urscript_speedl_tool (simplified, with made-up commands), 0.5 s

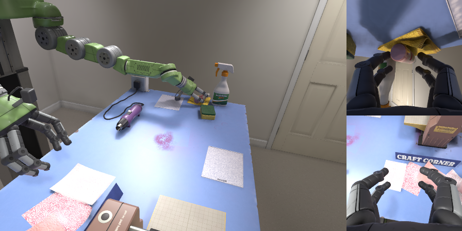R -256 317 356, 58 82 -4, -8 0 -100, 67, tips 18 -41 147, 18 41 147, -18 41 147, -18 -41 147. L 177 426 1010, 72 58 39, -48 0 88, 55, tips 18 36 147, 18 -35 147, -18 -35 147, -18 36 147. Camera 465, 3 48 87, 100 -7 0

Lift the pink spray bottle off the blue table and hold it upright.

right: speedl(in_tool([0.000, 0.000, 0.000, 0.00, 0.00, 0.00]), a=5)
right: rq_move(120)
right: set_thumb([0.000, 0.000, 0.000])
right: set_index([0.000, 0.000, 0.000])
right: set_middle([0.000, 0.000, 0.000])
right: set_ring([0.000, 0.000, 0.000])
left: speedl(in_tool([0.000, 0.000, 0.000, 0.00, 0.00, 0.00]), a=5)
left: rq_move(168)
left: set_thumb([0.000, -0.016, 0.004])
left: set_index([0.000, 0.010, 0.004])
left: set_middle([0.000, 0.000, 0.000])
left: set_ring([0.000, 0.000, 0.000])
